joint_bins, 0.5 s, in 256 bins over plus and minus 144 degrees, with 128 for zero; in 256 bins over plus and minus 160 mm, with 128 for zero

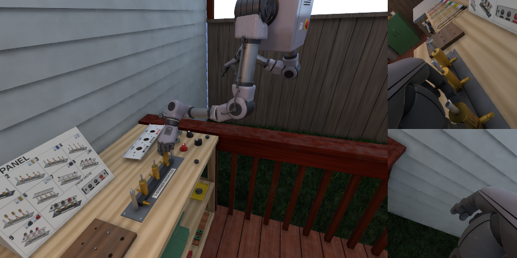R joints -13 21 129 14 -78 13, 400 -330 286, 0 0 -100, 100 0 0, 96, tips 15 -12 123, 26 105 124, 5 106 125, -16 106 122, -40 102 103. L joints -6 8 84 -29 -87 110, 336 441 108, 4 3 -100, 26 -97 -2, 15, tips 15 -24 124, 22 -63 125, 5 -45 63, -12 -43 56, -28 -40 51. Torso joints 692. Base. Camera -270 991 686, 53 -69 -49, -81 -59 -4

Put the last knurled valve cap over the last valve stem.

128 128 128 128 128 128 255 128 128 128 128 128 128 128 128 128 128 128 128 128 128 128 127 128 129 128 129 127 0 128 128 128 128 128 128 128 128 128 128 128 128 128 128 128 128 128 128 128
